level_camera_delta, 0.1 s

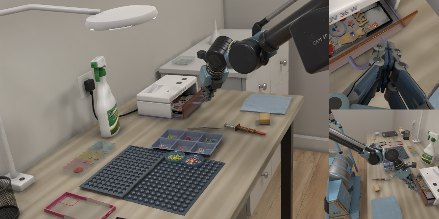R 95 559 1465, -18 77 62, 96 0 28, 0. Camera 618, -4 38 92, 99 11 0

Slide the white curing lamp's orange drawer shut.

R478501513500500500500
